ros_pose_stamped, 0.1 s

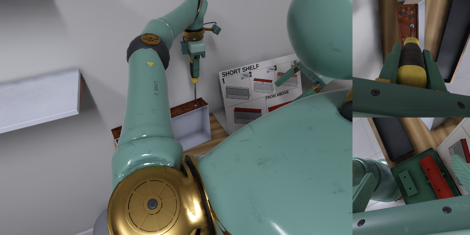R 397 -255 1145, 14 65 -74, 98 -20 0, 110. L 570 15 1192, -1 -1 -100, -100 8 1, 29. Base. Camera -80 230 1568, 74 -15 -66, -25 -97 -7
right_pose: {position: {x: 0.3968, y: -0.2546, z: 1.1454}, orientation: {x: -0.723, y: -0.591, z: -0.278, w: 0.225}}
right_gripper: {position: 0.1100}
left_pose: {position: {x: 0.5696, y: 0.0153, z: 1.1922}, orientation: {x: 0.679, y: -0.734, z: 0.000, w: 0.009}}
left_gripper: {position: 0.0290}
base: {forward: 0.0000, left: 0.0000, turn_left: 0.000}

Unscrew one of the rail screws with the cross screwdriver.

right_pose: {position: {x: 0.3967, y: -0.2546, z: 1.1454}, orientation: {x: -0.723, y: -0.591, z: -0.278, w: 0.225}}
left_pose: {position: {x: 0.5688, y: 0.0150, z: 1.1926}, orientation: {x: 0.679, y: -0.734, z: 0.000, w: 0.009}}
left_gripper: {position: 0.0001}
